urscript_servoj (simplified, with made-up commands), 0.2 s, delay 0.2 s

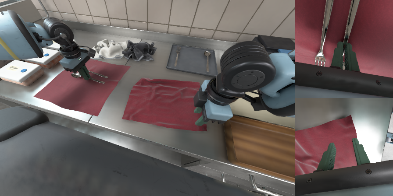R joints 119 33 -84 121 93 -94 -10, 402 -99 55, 0 1 -100, -99 -14 0, 36. L joints 139 70 -116 101 -85 82 -61, 486 432 18, 0 0 -100, -100 0 0, 6. Torso joints 381. Base. Head 17 54. Camera 193 22 393, 56 17 -81, 30 -95 0
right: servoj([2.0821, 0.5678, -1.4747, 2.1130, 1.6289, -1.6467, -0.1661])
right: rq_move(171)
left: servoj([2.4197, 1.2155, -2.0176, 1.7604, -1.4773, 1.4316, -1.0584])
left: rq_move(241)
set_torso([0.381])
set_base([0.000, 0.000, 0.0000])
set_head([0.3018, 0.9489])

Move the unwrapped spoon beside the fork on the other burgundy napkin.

left: servoj([2.4397, 1.2141, -1.9986, 1.7528, -1.4628, 1.4681, -1.0641])
left: rq_move(255)
